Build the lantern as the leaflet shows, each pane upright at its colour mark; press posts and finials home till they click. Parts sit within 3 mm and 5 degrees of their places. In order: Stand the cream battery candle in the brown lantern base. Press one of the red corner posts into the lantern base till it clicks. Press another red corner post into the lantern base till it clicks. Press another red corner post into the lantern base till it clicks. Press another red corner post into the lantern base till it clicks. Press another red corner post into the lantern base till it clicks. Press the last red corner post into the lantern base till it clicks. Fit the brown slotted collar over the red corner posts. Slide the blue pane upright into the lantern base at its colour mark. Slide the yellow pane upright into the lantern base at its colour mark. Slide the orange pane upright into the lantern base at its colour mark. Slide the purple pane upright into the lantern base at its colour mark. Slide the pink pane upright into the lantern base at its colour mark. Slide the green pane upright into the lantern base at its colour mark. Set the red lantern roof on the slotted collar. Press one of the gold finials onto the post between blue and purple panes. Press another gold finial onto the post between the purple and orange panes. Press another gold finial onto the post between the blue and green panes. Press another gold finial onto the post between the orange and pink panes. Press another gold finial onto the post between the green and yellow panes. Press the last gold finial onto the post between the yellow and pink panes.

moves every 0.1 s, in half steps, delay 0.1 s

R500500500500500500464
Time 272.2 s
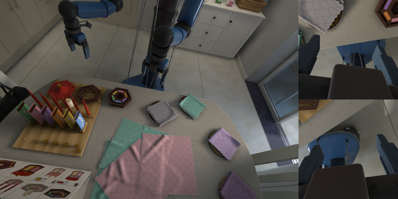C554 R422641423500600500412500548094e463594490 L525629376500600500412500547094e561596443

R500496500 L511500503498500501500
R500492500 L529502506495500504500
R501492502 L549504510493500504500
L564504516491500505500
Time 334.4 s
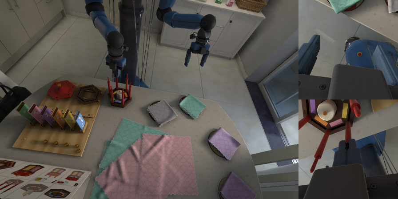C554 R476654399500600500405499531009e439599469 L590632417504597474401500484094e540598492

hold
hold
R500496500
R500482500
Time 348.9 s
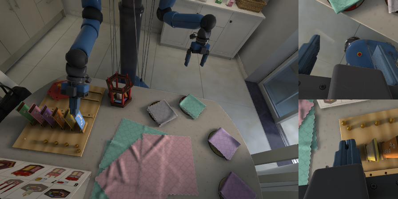C554 R440643327495576435400500508004e441596445 L590632417504597474401500484094e540598492

R529460526500472500500
R535462531500466500500
R537466532500462500500
R537466532500462500500
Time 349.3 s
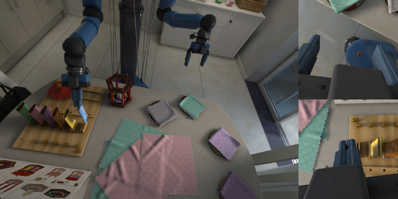C554 R447633333509576436401500485004e441598451 L590632417504597474401500484094e540598492

R538468534500462500500
R538468534500462500500
R538468534502464499500
R537470537502464499500
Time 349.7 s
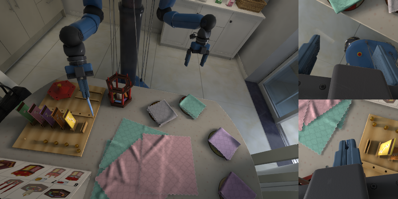C554 R456626341527576441409499457004e441598454 L590632417504597474401500484094e540598492

R537470537500462500500
R537468537499462498500
R537468537500462500500
R537468537500464500500
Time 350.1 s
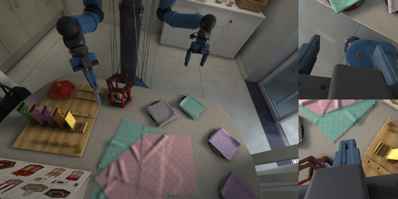C554 R463620348541576450423500436004e441598454 L590632417504597474401500484094e540598492

R537468537502464499500
R537468537502462499500
R535468537500462500500
R535468537500462500500
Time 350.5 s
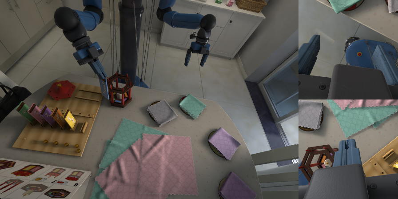C554 R472612358554577466447500415004e441598451 L590632417504597474401500484094e540598492

R535468537502464499500
R534470540502464499500
R533474538499464498500
R527482531499470498500
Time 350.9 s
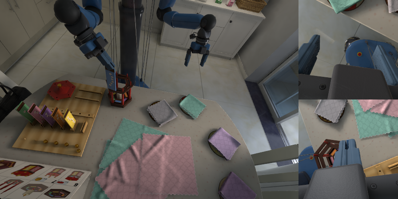C554 R478606365561577481470500405004e441597448 L590632417504597474401500484094e540598492

R520492523500478500500
R511508513500488500500
R504518505502494499500
R501514502
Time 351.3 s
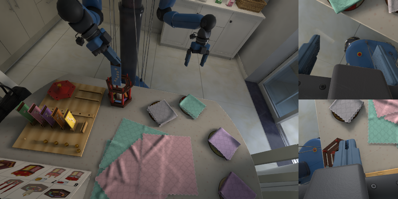C554 R483605371564576492487500401004e442597447 L590632417504597474401500484094e540598492

hold
hold
hold
R499518496
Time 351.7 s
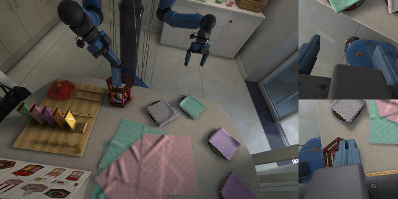C554 R483606371564576493488501401004e442597447 L590632417504597474401500484094e540598492

R500536494
R501536497
R500528500
R500524500
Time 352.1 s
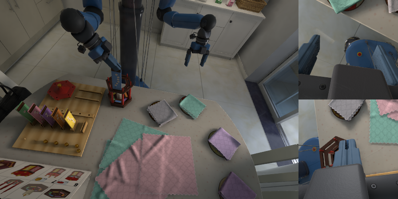C554 R483614370564576493488501401004e442597449 L590632417504597474401500484094e540598492

R500520500
R500512500
hold
hold
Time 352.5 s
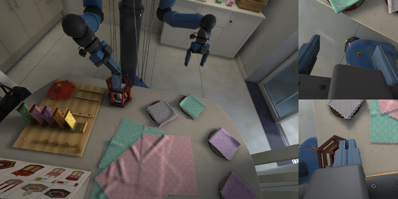C554 R483617370564576493488501401004e442597450 L590632417504597474401500484094e540598492

hold
R501518502498500501500
R501540502
R499558503
R498568501
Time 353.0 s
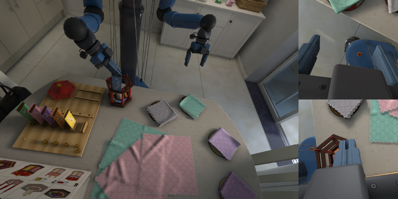C554 R483621370564576492488500401004e442598452 L590632417504597474401500484094e540598492

R500574500
R501574502498502501500
R499566503
R499556503
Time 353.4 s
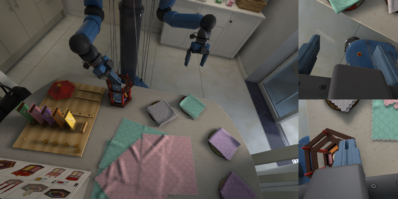C554 R483637371564576492487500401004e442598455 L590632417504597474401500484094e540598492

R501540502
R500524500
R500518500
R500516500
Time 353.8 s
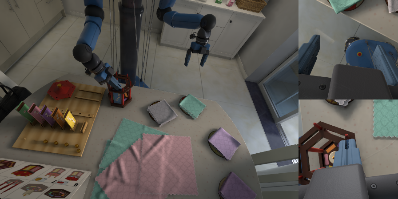C554 R483647371564576491487499401004e441598456 L590632417504597474401500484094e540598492

hold
R498502501
hold
R500502500500500500500
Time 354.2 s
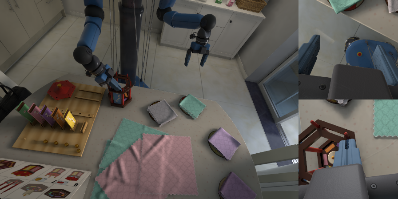C554 R483649371564576491487499401004e441598456 L590632417504597474401500484094e540598493

hold
R500500500
hold
hold
hold
R500500500500500500512
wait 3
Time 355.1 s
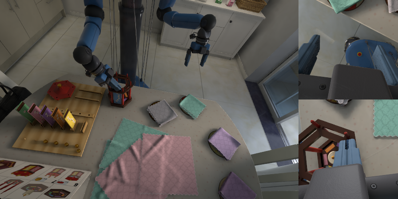C554 R483649371564576491487499401009e441598456 L590632417504597474401500484094e540598492

R500498500
R494488500
R488474502
R488466502500502500500
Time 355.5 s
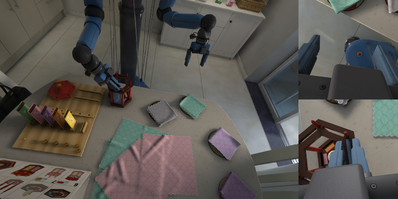C554 R482646371564576491487499401016e441598456 L590632417504597474401500484094e540598492

R491466497500504500506
R484474488499512498500
R474484479497522499500
R468492472497530499500
